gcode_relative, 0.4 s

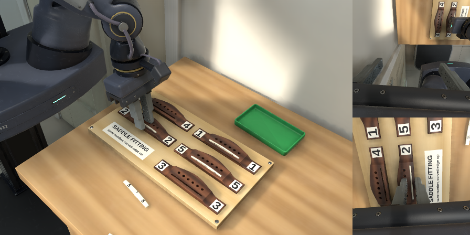R 413 131 855, 16 1 -99, 8 -100 0, 15. L 314 317 1130, 0 0 -100, 0 -100 0, 110. Camera 847 -191 1383, -52 49 -70, 69 72 0

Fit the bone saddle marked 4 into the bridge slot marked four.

T1 G91 G1 X0.0 Y0.3 Z1.1 A-0.1 B0.0 C0.0 S0.0
